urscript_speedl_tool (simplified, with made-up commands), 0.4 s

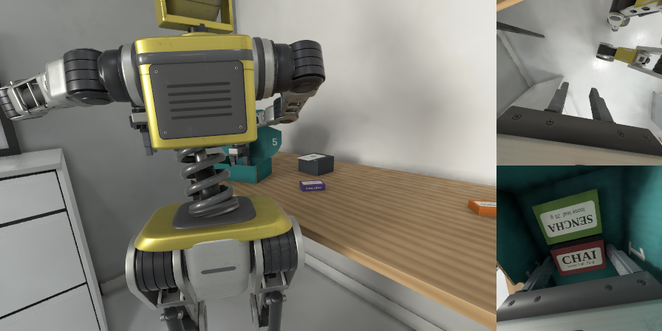R -53 303 1060, 0 100 0, 47 0 88, 98. L -323 124 749, 0 100 -1, 13 -1 -99, 40. Base. Camera 326, -2 25 97, 100 6 0

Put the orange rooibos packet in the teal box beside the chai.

right: speedl(in_tool([-0.105, -0.011, -0.195, 0.01, 0.00, 0.17]), a=5)
right: rq_move(29)
left: speedl(in_tool([0.000, 0.000, 0.000, 0.00, 0.00, 0.00]), a=5)
left: rq_move(162)
set_base([0.000, 0.000, 0.000])
